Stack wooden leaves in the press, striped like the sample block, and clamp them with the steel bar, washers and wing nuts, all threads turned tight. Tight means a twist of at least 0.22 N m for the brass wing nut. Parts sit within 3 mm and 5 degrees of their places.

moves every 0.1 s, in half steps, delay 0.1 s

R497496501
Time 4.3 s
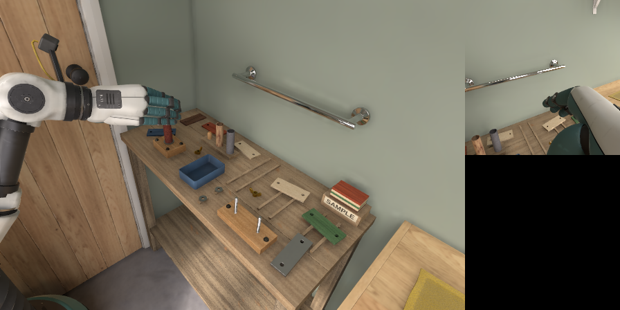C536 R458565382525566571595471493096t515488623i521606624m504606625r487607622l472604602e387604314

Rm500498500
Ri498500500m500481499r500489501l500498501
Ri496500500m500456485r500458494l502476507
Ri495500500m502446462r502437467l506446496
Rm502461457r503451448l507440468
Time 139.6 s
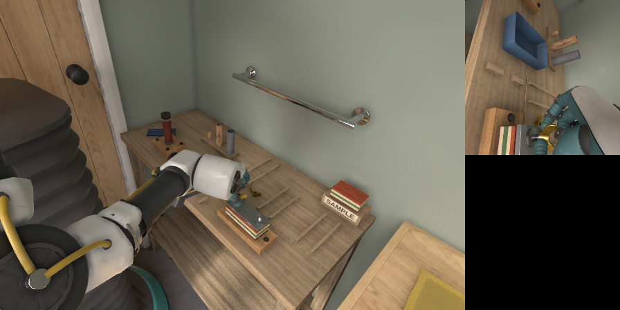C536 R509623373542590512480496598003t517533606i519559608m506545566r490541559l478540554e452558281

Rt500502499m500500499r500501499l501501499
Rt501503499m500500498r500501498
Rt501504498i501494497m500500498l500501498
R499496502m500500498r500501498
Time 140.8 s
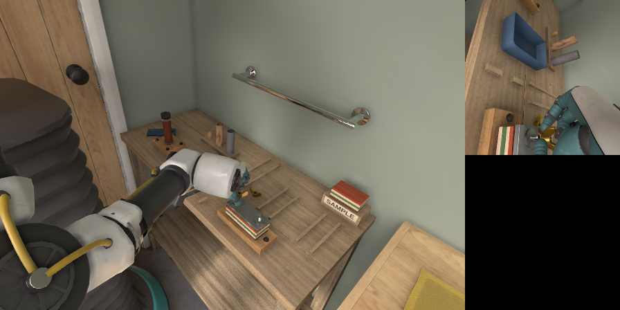C536 R509622373542590512480496598003t517533606i518557608m507544566r490542559l479540554e453557280

R494494499515500476500
R494496499519500474500i500497499m500500501
R494498499518500476500
R496498500513500480500
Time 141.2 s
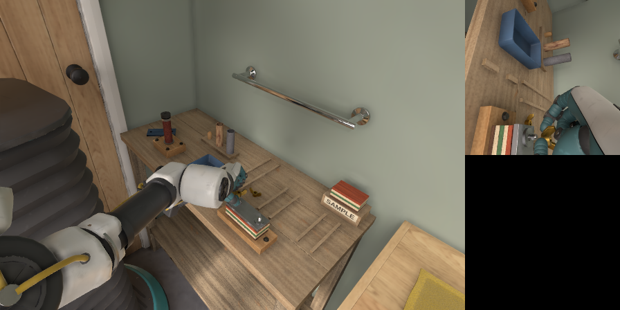C536 R508620373556580522479488597001t517534606i519557608m507544567r490541560l479540554e444559277

R498498503507500488500
hold
hold
hold
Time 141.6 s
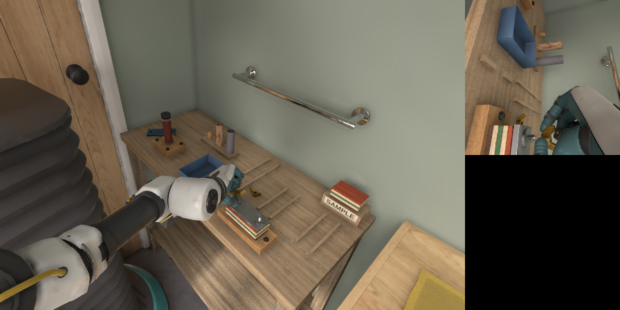C536 R508620373562574526478485596001t517534606i518557608m507544568r490541560l479540554e441560277

R497504501504500505500
R494508501506500509500
R497508501505500508500
R499506502
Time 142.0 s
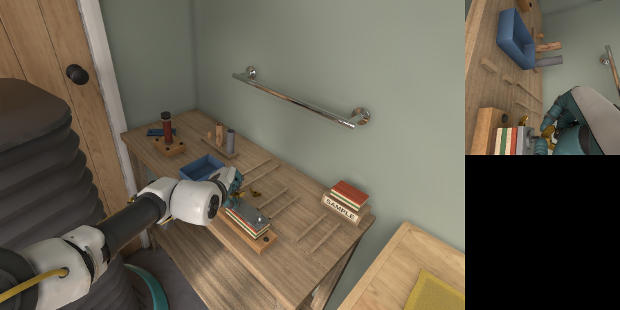C536 R508622373559576528479481596001t517534606i518557608m507544568r490541560l479540554e442560277

R499510502
R498512503
R499510502
hold
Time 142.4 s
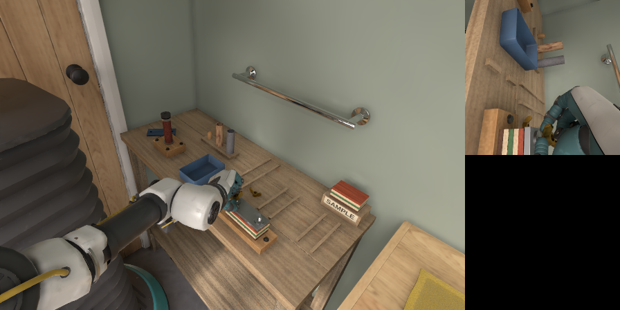C536 R507624373559576529479480596000t516535605i519556607m507544568r490541560l479540554e441561278

Rt501501500
Rt502502500i501498499m500500499r500501499
R499498502t502502500i501497499m500501498l500501499
R499486502t502503500i501496499m500500497r499501498l500501498
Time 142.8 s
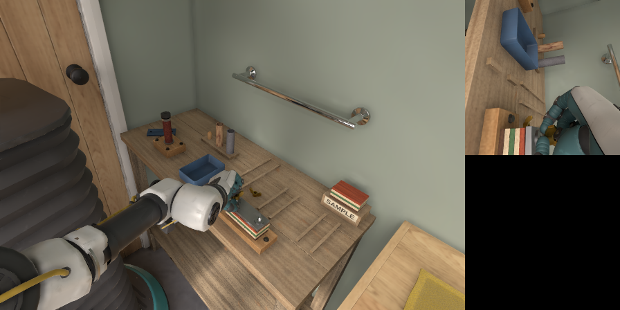C536 R507624373558576528479480596000t517536604i519555607m507544567r490542559l479540554e441561278

R499476502m500500497r499501498
R500478504t500501500i500499499m500501498r500501498l500501498
Ri500499500m500501500r500500499l501500500
Rm500500502r500499501l500499501
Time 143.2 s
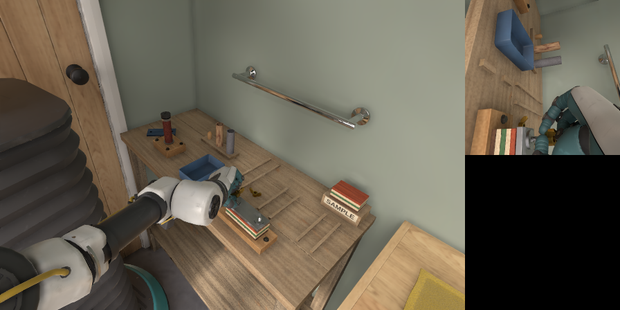C536 R507621373558576528479480596000t518537605i520553607m507545564r490543557l478542552e442559277

R499498502m500499503r500499502l500499502
R499498502499500502500t500501500r500499502
R501500503494500510500m500500502
R504500505489500517500r500500501l501500501
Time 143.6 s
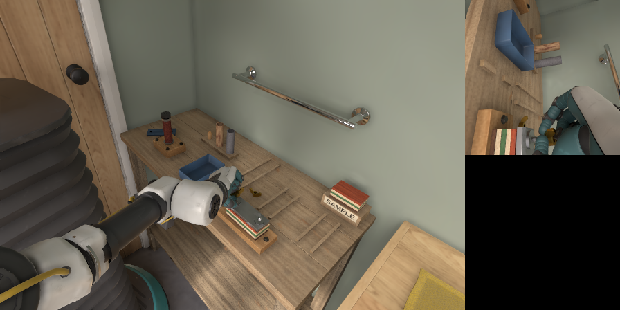C536 R507622373556578527480481596000t518537605i520553607m507544567r490541559l478541554e444559277

R504498505487500520500t500502500
R501498506487500520500
R500498504492500514500i500498499
hold
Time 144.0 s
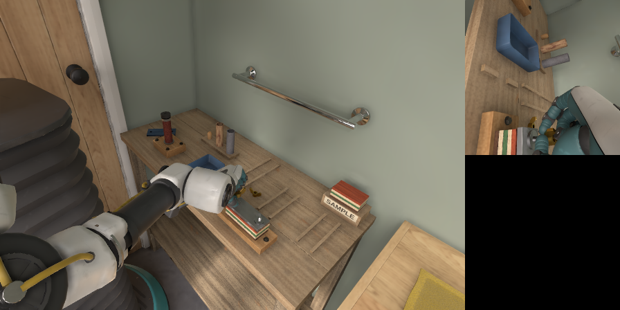C536 R508622373545587520482487597000t518538606i519553607m507544568r490542560l479541554e450556278

hold
R499486502
R501476503500502500500
R512478503500508500500
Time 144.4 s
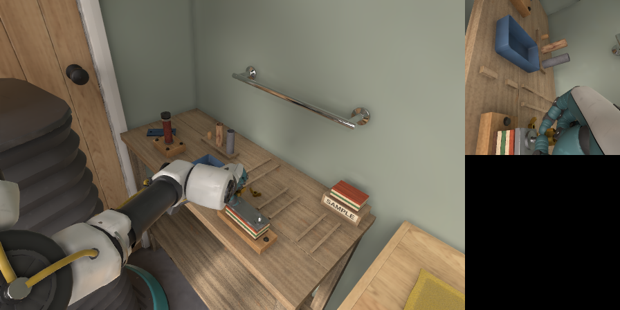C536 R508620373545587520482487598000t518538606i519553607m507544568r490542560l479541554e452555277

R523486505500516500500
R536494506500526500500
R547496508500534500500
R551496506500536500500
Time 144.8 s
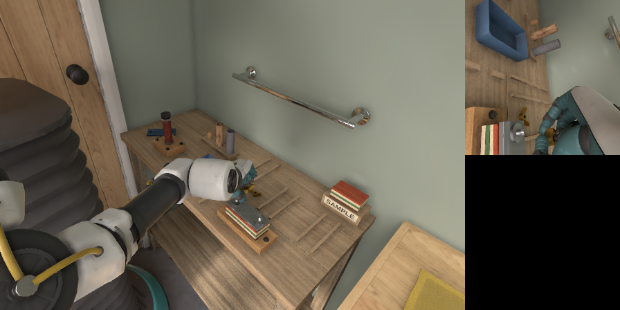C536 R515618374548587512500486599000t518538606i519553607m507544568r490542560l479541554e450559281

R552496507499536497500t500502499i500497499
R552496507499536497500t500503499m500500499r500500499l500500499
R554498508500538500500t500503498i501496498m500500498
R555506506501536503500t500504498m500500497r500501498l500501498
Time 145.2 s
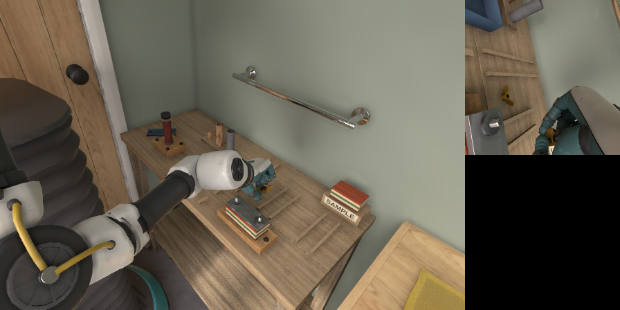C536 R527618374549587499526486596000t518538606i519553608m507544567r490542559l478541554e449567291

R554514508502534504500i501496498r500501498
R552522507503532507500t500504498m500501498r500501498l500501498
R552530507506530509500t500505498i500495498m500501498r500501498
R551534506506528509500
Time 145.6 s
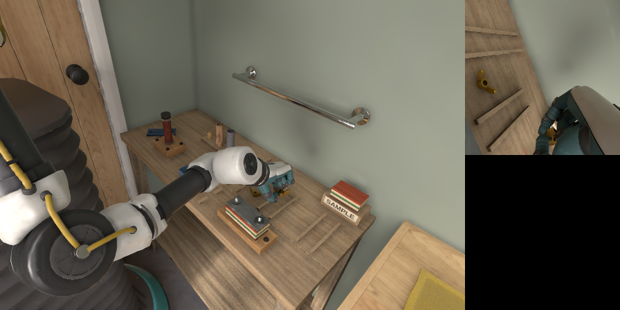C536 R538624375543590491548486586000t517538605i519552607m507545564r490543557l478542551e451572303

R549534505505528510500t501505498
R546534505507526511500
R542532505509524513500
R528528504512518515500
